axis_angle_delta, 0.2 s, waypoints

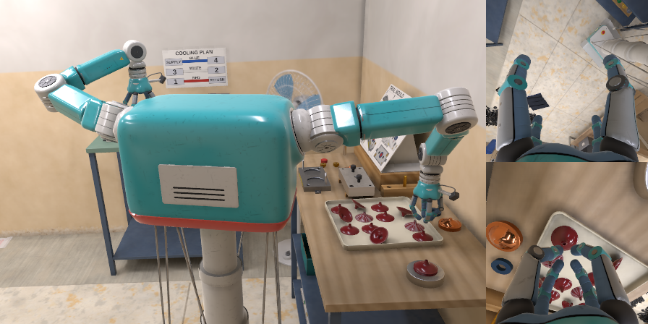R 310 -596 84, 0 0 -100, -1 100 0, 20, tips 0 -17 123, 17 0 123, 0 16 123, -16 0 123. L 369 355 397, 0 0 -100, 0 -100 0, 126, tips 0 73 123, 73 0 123, 0 -73 123, -73 0 123. Base. Camera -1035 -323 796, 91 21 -37, 21 -98 -5

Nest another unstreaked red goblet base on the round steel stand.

right position: 0.7 -0.1 -0.5; rotation: -0.67 -0.72 -0.16 0.3; gripper: 2.0; thumb: 0.0 0.0 0.0; index: 0.0 0.0 0.0; middle: 0.0 0.0 0.0; ring: 0.0 0.0 0.0
left position: -0.1 0.0 0.0; rotation: -0.05 -1.00 -0.08 0.1
base: 0.0 0.0 0.0
